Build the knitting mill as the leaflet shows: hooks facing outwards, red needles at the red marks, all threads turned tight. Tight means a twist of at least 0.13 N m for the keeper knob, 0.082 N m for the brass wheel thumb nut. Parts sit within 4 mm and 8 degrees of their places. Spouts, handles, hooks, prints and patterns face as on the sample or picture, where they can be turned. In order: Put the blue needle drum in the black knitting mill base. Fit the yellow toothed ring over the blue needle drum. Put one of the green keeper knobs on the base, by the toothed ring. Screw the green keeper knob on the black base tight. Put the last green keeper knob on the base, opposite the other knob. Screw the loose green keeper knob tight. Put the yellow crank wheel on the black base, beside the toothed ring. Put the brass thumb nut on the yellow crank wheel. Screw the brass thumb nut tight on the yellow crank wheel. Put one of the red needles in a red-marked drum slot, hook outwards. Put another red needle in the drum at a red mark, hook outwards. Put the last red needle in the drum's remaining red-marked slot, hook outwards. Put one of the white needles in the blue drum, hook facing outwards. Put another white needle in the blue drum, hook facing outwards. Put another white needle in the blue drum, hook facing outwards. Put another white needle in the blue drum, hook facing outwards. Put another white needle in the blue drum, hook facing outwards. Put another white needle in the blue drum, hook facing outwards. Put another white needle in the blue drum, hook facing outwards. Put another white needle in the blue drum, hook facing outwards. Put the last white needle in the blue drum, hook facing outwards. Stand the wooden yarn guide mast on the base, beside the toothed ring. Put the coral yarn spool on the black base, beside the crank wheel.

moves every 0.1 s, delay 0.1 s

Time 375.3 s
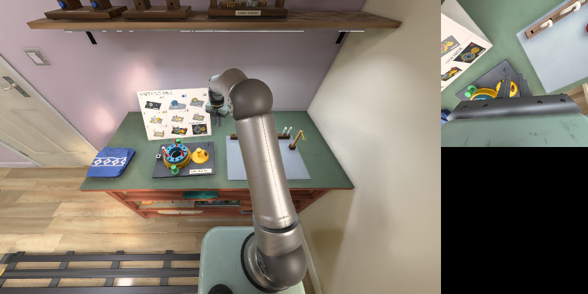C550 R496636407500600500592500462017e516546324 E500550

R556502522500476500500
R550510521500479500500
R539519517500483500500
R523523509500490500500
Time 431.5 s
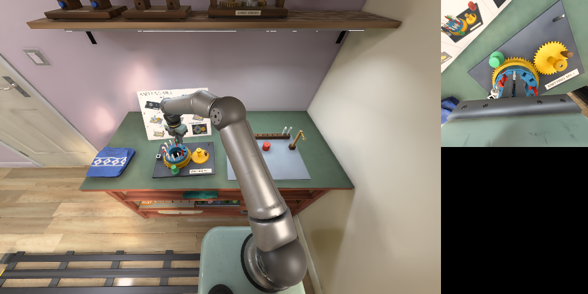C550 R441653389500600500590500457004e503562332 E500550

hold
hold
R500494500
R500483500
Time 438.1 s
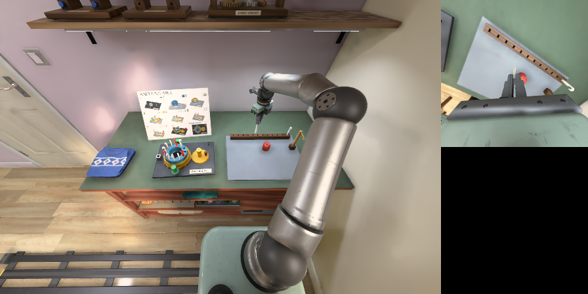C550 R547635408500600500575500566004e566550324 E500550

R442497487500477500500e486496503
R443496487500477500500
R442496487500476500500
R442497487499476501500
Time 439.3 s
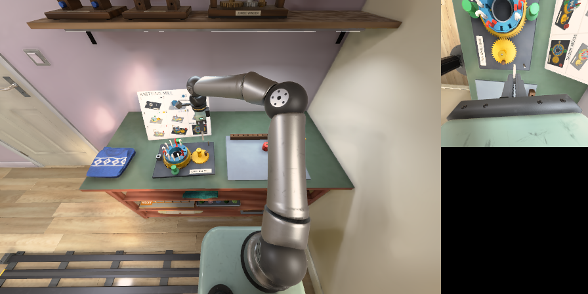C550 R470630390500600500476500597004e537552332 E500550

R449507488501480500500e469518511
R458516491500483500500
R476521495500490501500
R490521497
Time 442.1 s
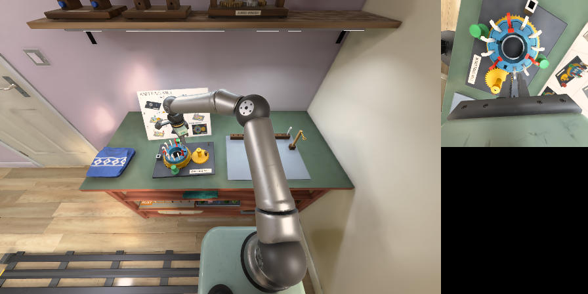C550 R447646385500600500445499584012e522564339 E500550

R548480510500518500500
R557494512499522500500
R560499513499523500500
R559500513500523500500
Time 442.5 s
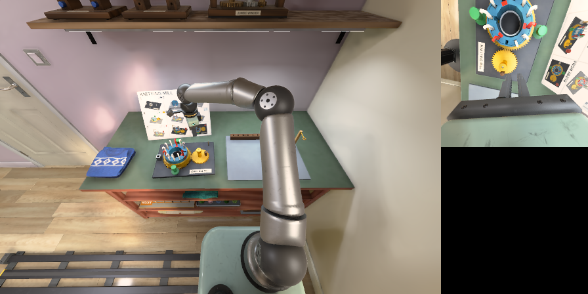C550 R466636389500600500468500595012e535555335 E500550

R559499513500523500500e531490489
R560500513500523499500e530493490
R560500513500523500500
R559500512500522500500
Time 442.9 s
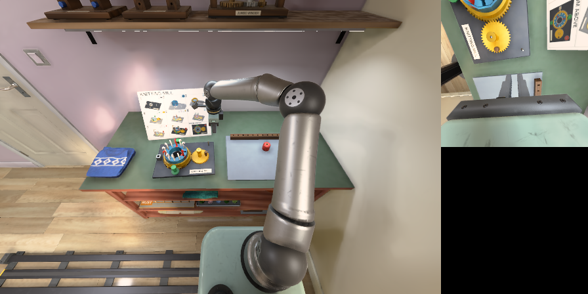C550 R493636395500600500503500600012e549550329 E500550

R559500513500522500500
R559500513499523500505
R559500513499523500500
R560500514500523499500e520503495
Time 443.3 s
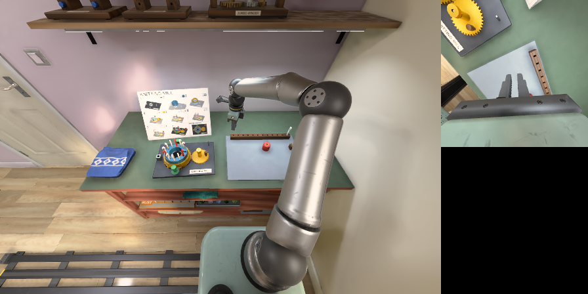C550 R519636401499600500537500593016e559548325 E500550

R559499513500523499500
R559500513500522500500
R559500513500522500500
R560500513500523500500
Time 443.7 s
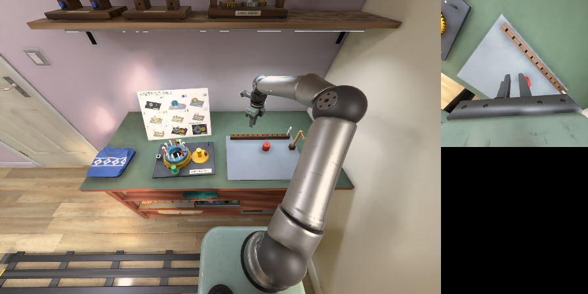C550 R545636407500600500567500574017e567550323 E500550

R559500513500523499500
R559500513500523499500e516516505
R559500513500523500500e517520507
R560500513500522500500e515523509
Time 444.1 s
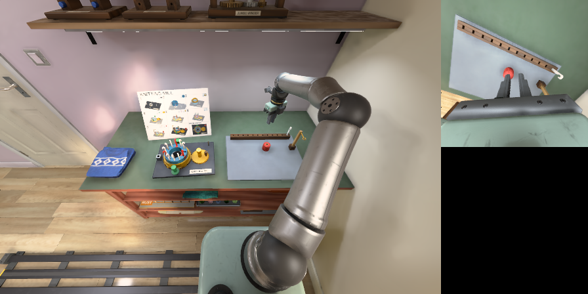C550 R571636412500600500589500547017e574556325 E500550

R558500513500522499500e512527512
R556505512500521499500
R549514511501519500500
R534521508501514500500
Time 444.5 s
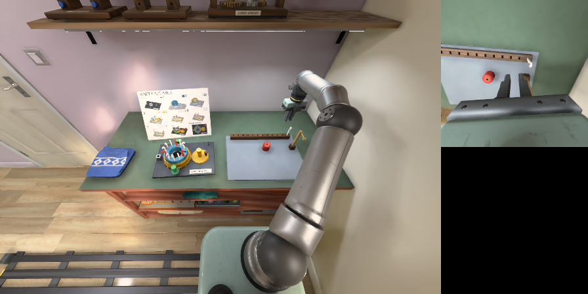C550 R597637418500600499599500515017e580568330 E500550

R517523504
R505517502500502499500
R501508500
hold
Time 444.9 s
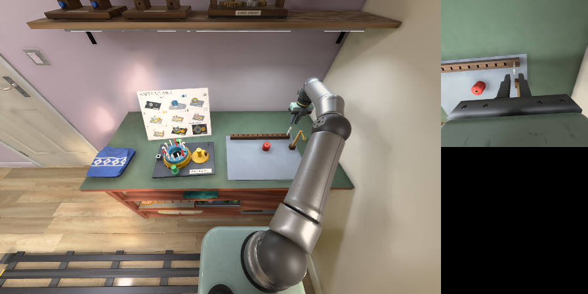C550 R607645420500600500600500501017e582577334 E500550

hold
hold
R499507501500498500500
R498514501500497500500
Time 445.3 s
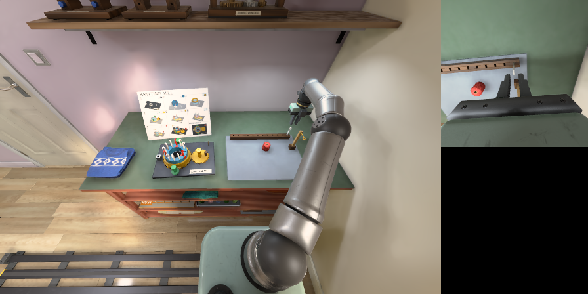C550 R607646420500600500600500501017e582577334 E500550

R499519501
R500519500500499500500
R500518500
R499514500
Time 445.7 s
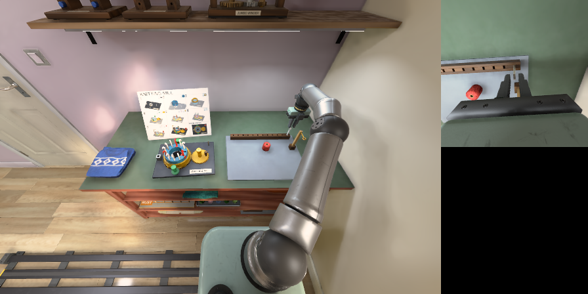C550 R606653420500600500600500504017e583579335 E500550

R500508500
hold
hold
R500499500500500500483
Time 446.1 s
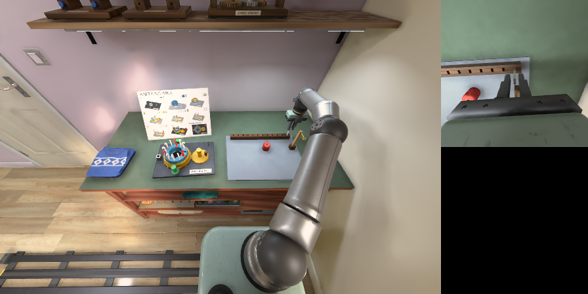C550 R606657420500600500600500504017e583581335 E500550

hold
hold
hold
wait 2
R500489500
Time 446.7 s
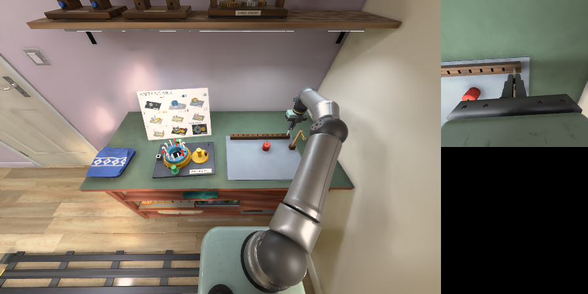C550 R606657421500600500600500504004e583581335 E500550

R499476500
R492461498500498500500
R482455495500495500500
R465464491500489500500e493465485
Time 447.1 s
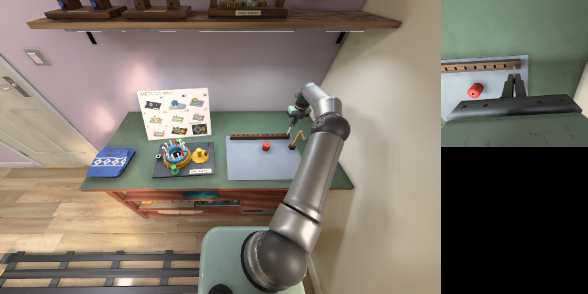C550 R605647420500600500600500505004e581576334 E500550

R450481487500485500500
R443492485500483500500
R441495484500483501500
R441496484499483501500
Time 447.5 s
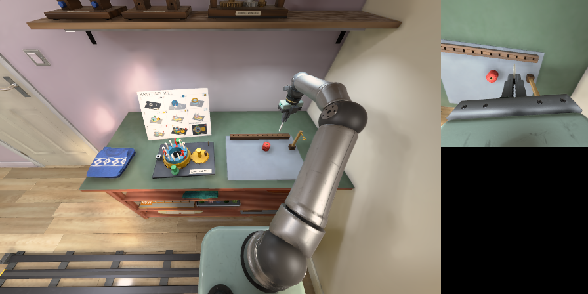C550 R585637415501600501597499526004e577560326 E500550

R440496484499483500500
R440497484500483500500e485483492
R441497485500483501500e486486494
R442496485500483501500e484487496
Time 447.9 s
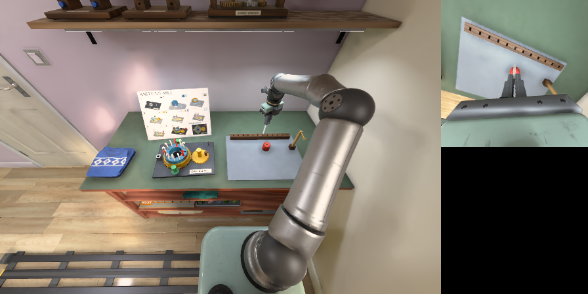C550 R559635408500600500587499550004e570550322 E500550

R440496485500483500500e482489498
R441497484500483500500
R441497484499483500500
R441496485499483500500
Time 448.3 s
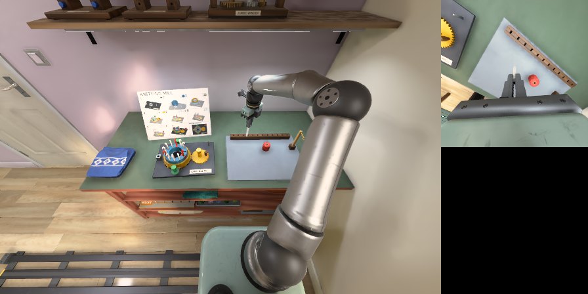C550 R533634401500600500571500571004e562545320 E500550

R441497485500483500500
R441497484500483501500
R441496484500483501500e481502507
R440496485500482500500e480504509
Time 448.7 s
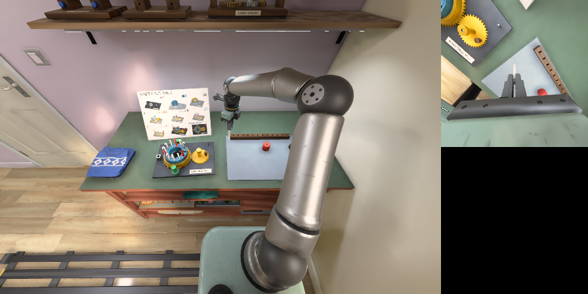C550 R507632394500600500550500587004e552543322 E500550

R441497485500483500500
R441497484500483500500
R441497485500483501500
R441496485500483501500
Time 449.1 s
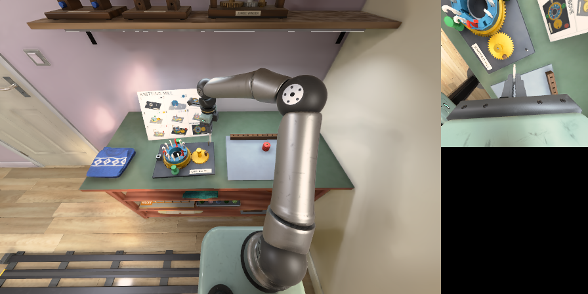C550 R480631387500600500525500597004e541545326 E500550

R442498485500483500500
R447506486500485500500e470516512
R455515488500487500500e474519513
R473521493500492501500
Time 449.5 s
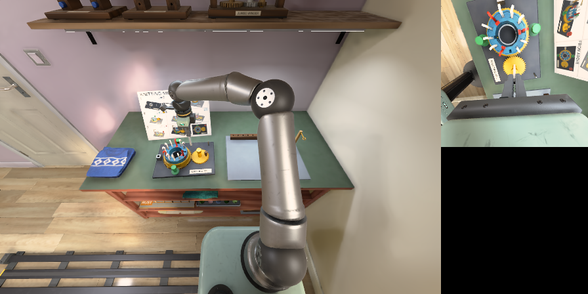C550 R455631380500600500500500600004e528550330 E500550

R490521497
R499514500
R500505500500500500500
hold
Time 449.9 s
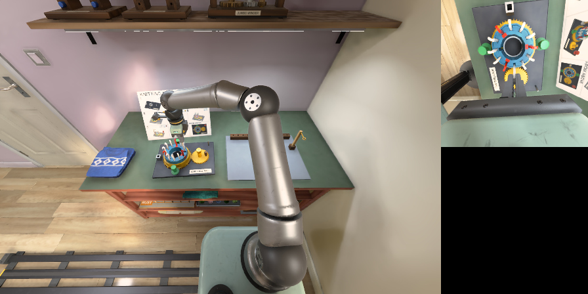C550 R448639378499600500493500600004e523555333 E500550

hold
R501503500
R501507500
R500511501
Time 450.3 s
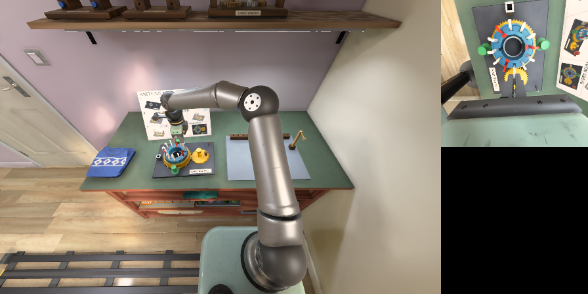C550 R448639378500600500493500600004e523555334 E500550

R500515500
R500520500
R500523500
R500521500
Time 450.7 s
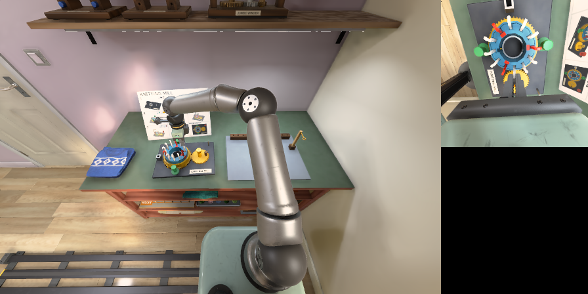C550 R448646378500600500493500600004e522557335 E500550

R500516500
R500509500
hold
hold
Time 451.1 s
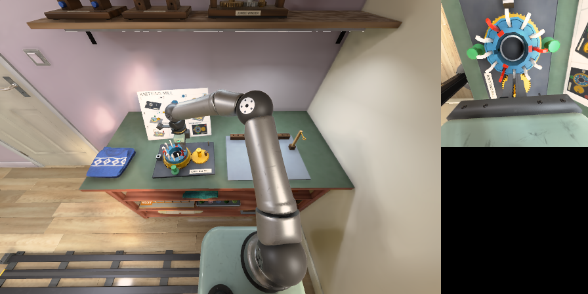C550 R448653378500600500493500600004e521560337 E500550

R500500500500500500510
R500500500500500500508
hold
hold
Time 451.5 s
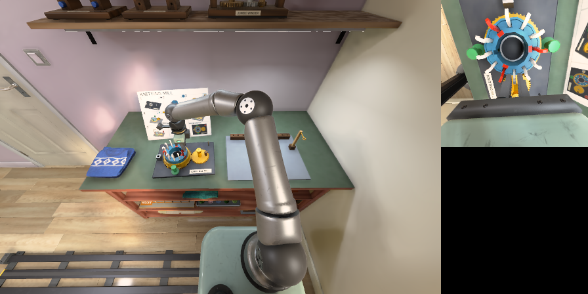C550 R448653378500600500493500600012e521560337 E500550

R500498500
R500489500
R502478500
R511465501500503500500
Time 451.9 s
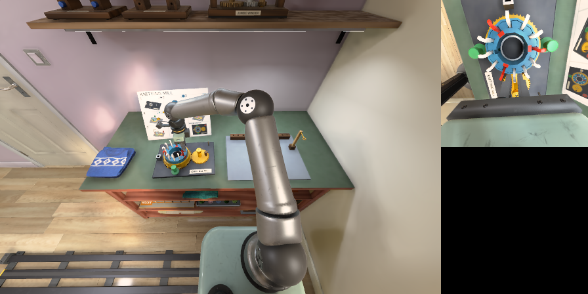C550 R448650378500600500493500600012e521559336 E500550

R523459503500507500500e520479487
R539469505500511500500e529478486
R553484507500515500500e534479484
R559492507500517500500e535481483
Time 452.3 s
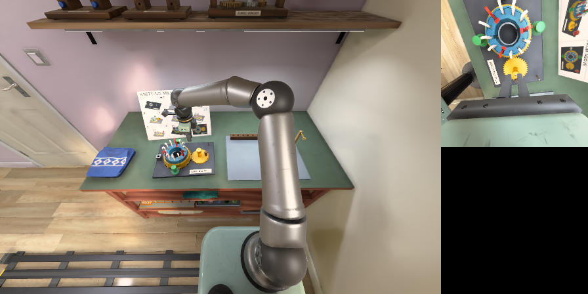C550 R461636380500600500506500600012e530551331 E500550

R560495507500518500505
R560496507499518499500
R560496507499518499500
R559496508500517500500
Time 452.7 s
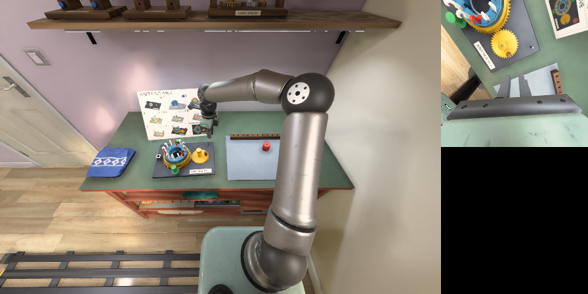C550 R488633383500600500533500595017e544543323 E500550

R560495508500517500500e525491483
R560495507500518500500e524494485
R560496507500517500503
R559496507500517499500
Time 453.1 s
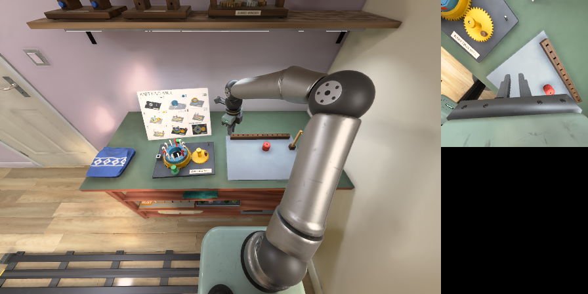C550 R514631386499600500557500582017e555538315 E500550

R559496508500518499500
R559496507500518500500
R560496507500517500500
R560495508500517500500e519504495
